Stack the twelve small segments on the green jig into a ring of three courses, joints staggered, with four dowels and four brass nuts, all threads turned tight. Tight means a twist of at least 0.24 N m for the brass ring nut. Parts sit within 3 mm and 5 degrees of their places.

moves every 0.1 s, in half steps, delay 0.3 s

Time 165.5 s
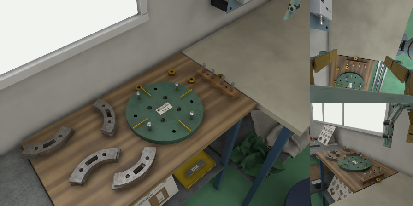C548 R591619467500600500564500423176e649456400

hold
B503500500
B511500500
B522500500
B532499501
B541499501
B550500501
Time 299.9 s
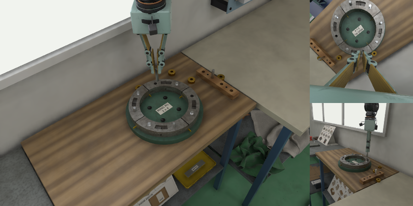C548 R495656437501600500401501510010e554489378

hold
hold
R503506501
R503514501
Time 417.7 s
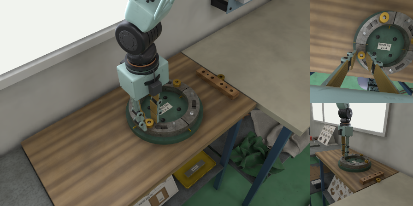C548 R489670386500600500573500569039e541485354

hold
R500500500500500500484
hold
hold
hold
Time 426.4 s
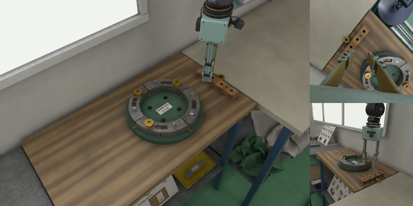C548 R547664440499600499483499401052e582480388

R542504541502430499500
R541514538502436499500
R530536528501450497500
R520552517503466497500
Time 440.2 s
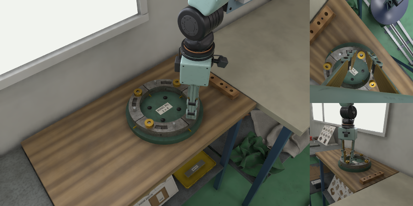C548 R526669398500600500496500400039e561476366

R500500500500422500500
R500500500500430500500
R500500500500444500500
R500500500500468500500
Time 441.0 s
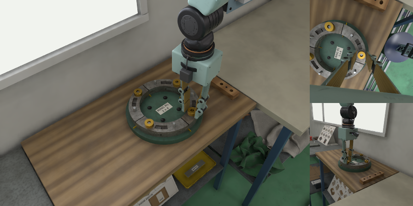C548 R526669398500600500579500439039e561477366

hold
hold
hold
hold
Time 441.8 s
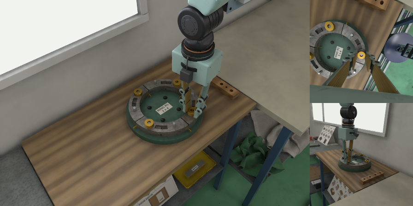C548 R526669397500600500578500437031e561477366

R500500500500576500500
R500500500500580500500
R500500500500580500500
R500500500500580500500
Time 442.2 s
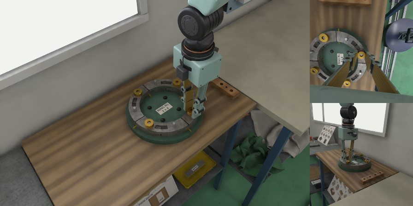C548 R526669398500600500543500410031e561476366

R500500500500580500500
R500500500500580500500
R500500500500580500500
R500500500500580500500
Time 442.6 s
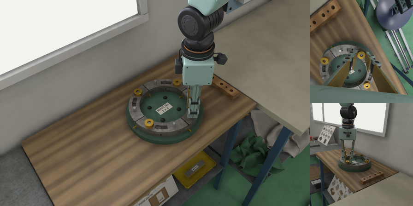C548 R526670398500600500483500401031e561477366

R500500500500580500500
R500500500500580500500
R499500498500580500500
R499500498500580500500
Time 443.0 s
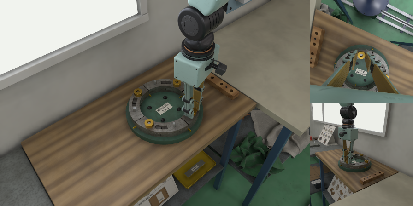C548 R526670398500600500429500429031e561477366

R499500498500580500500
R499500498500580500500
R499500498498578501500
R499500498498578501500
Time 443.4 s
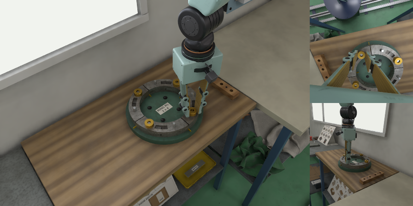C548 R526670398500600500401500483031e561477366

R499500498500580500500
R499500498500580500500
R499500498498580501500
R497500499497580503500
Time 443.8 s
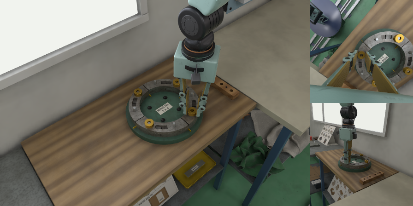C548 R526670398500600501409500542031e561477366

R497500499500580500500
R500500500501580497500
R497500499500580500500
R497500499499580504500
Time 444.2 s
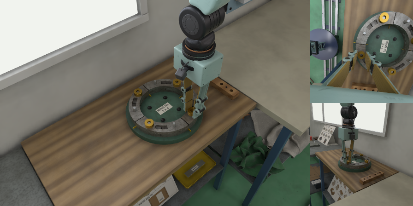C548 R526670398500600500450500587031e561477366

R497500499501580502500
R498500501500578500500
R498500501500572500500
R498500501501560502500
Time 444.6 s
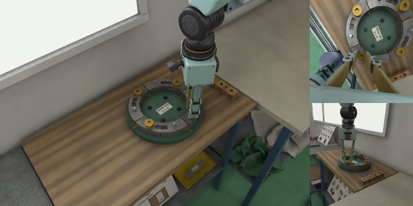C548 R526670398500600500509500600031e561477366

R498500501500538500500
R498500501500516500500
hold
hold
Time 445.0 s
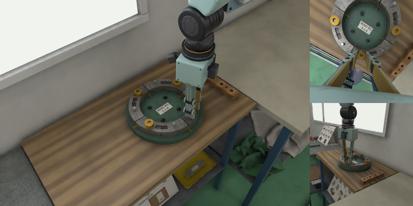C548 R526670398500600500551500586031e561477366

R498500501500498500510
R498500501500498500508
hold
hold
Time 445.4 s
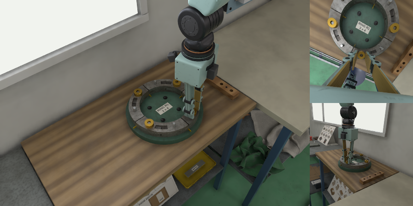C548 R526670398500600500553500585033e561477366

R500500500500492500500
R500500500500472500500
R500500500500450500500
R500500500500434500500
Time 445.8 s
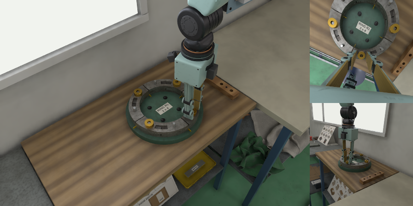C548 R526670398500600500551500586039e561477366

R500500500500424500500
R500500500500420500500
R500500500500418500500
R500500500500420500500
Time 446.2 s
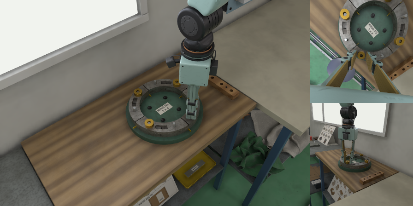C548 R526670398500600500506500600039e561477366

R500500500500420500500
R500500500500420500500
R500500500500420500500
R500500500500420500500
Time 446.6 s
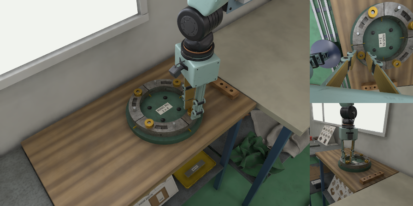C548 R526670398500600500447500585039e561477366

R500500500500420500500
R502500499500420500500
R502500499500420500500
R500500500500420500500
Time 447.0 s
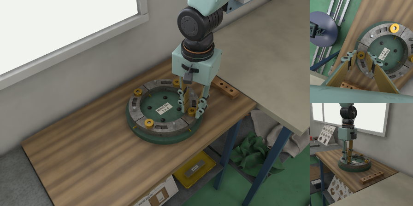C548 R526670398500600500408500539039e561477366

R500500500500422500500
R500500500500420500500
R500500500500420500500
R500500500500420500500
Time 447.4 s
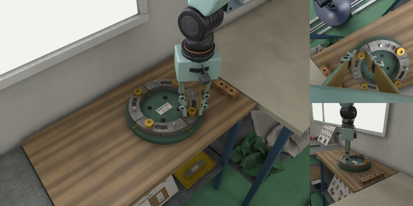C548 R526670398500600500402500479039e561477366

R500500500500420500500
R500500500500420500500
R500500500500420500500
R500500500500420500500
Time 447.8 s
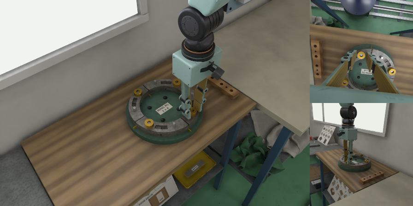C548 R526670398500600500432500427039e561477366

R500500500500422500500
R500500500500422500500
R500500500500420500500
R500500500500420500500
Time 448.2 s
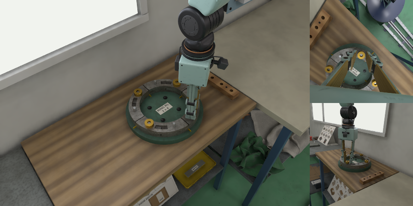C548 R526670398500600500486500401039e561477366

R500500500500420500500
R500500500500422500500
R500500500502430499500
R500500500500442500500
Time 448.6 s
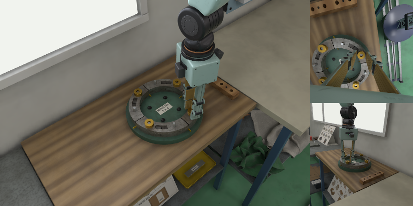C548 R526670398500600499546500411039e561477366

R500500500500466500500
hold
hold
hold
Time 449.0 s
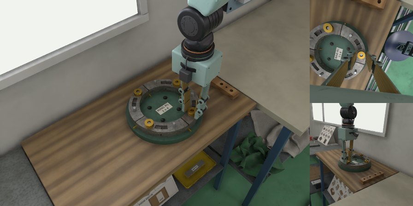C548 R526670398500600500578500438039e561477366

R500500500500500500484
hold
hold
hold
R500500500500502500500
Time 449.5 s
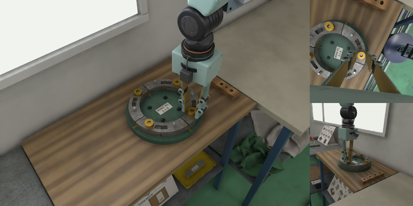C548 R526670398500600500579500438034e561477366

R500500500500522500492
R500500500500544500500
R500500500500562500500
R500500500500574500500
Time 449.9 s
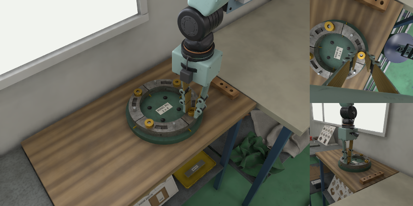C548 R526670398500600500577500436030e561477366

R500500500500580500500
R500500500500580500500
R500500500500580500500
R500500500500580500500
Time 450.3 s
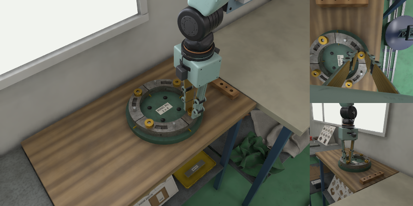C548 R526670398500600500537500407030e561477366

R500500500500580500500
R500500500500580500500
R500500500500580500500
R500500500500580500500
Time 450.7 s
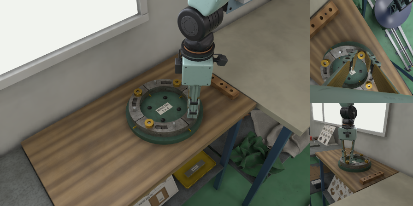C548 R526670398500600500477500403030e561477366

R500500500500580500500
R500500500500580500500
R500500500500580500500
R500500500500580500500
